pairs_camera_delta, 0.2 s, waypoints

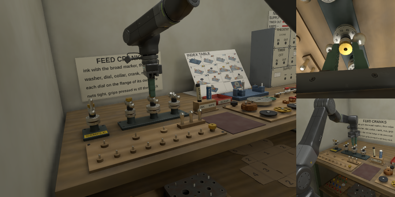R 16 -22 757, 8 97 23, -14 -21 97, 24. Camera 1129, -8 -97 -22

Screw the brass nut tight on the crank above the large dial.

position x=+0 y=+0 z=+0 rotation rx=+2.1 ry=+25.3 rz=+5.8 grip=-10
